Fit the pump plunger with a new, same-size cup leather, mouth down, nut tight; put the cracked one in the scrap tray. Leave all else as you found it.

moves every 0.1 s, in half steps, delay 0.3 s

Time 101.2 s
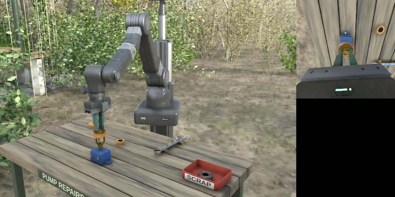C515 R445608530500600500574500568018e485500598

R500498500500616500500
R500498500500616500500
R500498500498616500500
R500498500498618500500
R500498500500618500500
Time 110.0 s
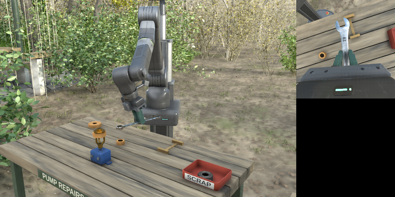C515 R483604547530593521560499420020e494494603

R386472457502520502500
R386478455500520502500
R384484455500520502500
R388492457502520504500
R392504459502520504500
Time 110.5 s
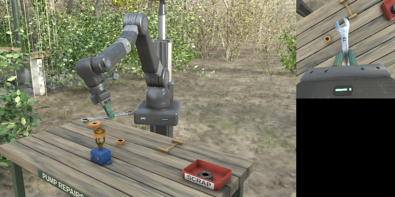C515 R451595535533593516544500410020e477505596

R404516464500518504500
R421528472500516502500
R443536477500512502500
R461544486500508502500
R482540493500506502500
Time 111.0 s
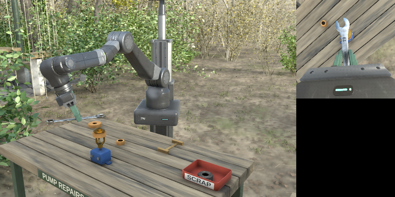C515 R422596524533594512527502404020e461528587

R496530500
R506518506
R512508507
R512502505
R510500504
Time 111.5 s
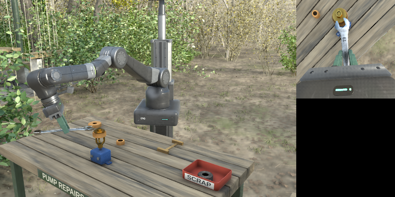C515 R415607521533594510521503402020e457537584

R506498504
hold
hold
hold
hold
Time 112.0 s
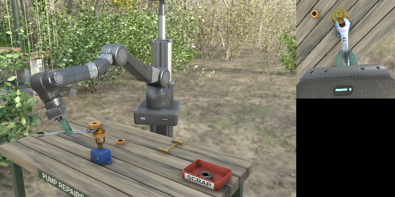C515 R417608522533594510521503402020e458535585

hold
hold
hold
R504496502
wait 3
R504498504
R508498504
R512498503498500500500
R514500503
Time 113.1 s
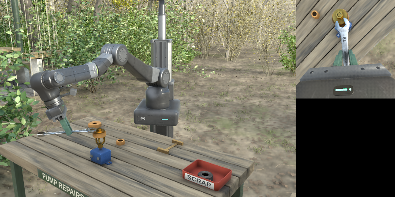C515 R417608522533594510521503402020e458534585

R514498505
R516498507
R518498509
R519498511
R516496509
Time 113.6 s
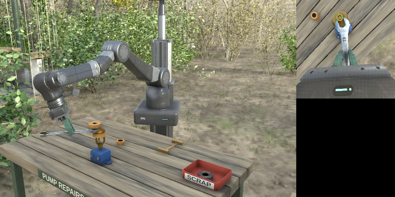C515 R420608523533594509521502402020e460530586

R514496509500502500500
R510496508
R506496506498502500500
hold
hold
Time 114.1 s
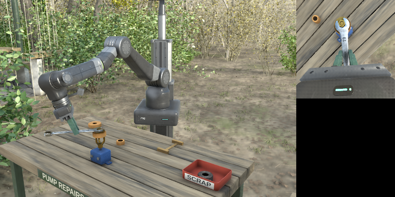C515 R423608525533594509520502402020e462525588

hold
R504498506502502500500
R504498508502506498500
R505498514500512498500
R503498520500520500500
R503496522500522500500
